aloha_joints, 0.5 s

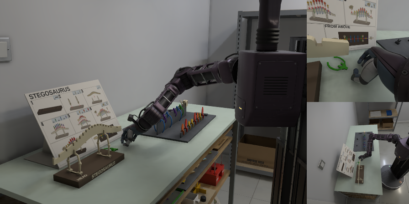R joints 73 54 -108 106 21 -73 155, 534 -267 15, 46 19 -87, 39 -92 0, 9, tips 14 24 91, 15 55 92, 6 37 62, -8 34 56, -18 33 50. Torso joints 667. Base. Camera 359 913 474, 4 -97 -22, -100 -4 0
[1.275, 0.941, -1.883, 1.850, 0.364, -1.279, 2.704, 0.12, 0.014, 0.024, 0.091, 0.015, 0.055, 0.092, 0.006, 0.037, 0.062, -0.008, 0.034, 0.056, -0.018, 0.033, 0.050, 0.667, 0.000, 0.000, 0.000]

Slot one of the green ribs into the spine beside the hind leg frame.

[1.257, 0.863, -1.864, 1.761, 0.383, -1.276, 2.706, 0.12, 0.014, 0.024, 0.091, 0.015, 0.055, 0.092, 0.006, 0.037, 0.062, -0.009, 0.034, 0.056, -0.018, 0.033, 0.050, 0.667, 0.000, 0.000, 0.000]
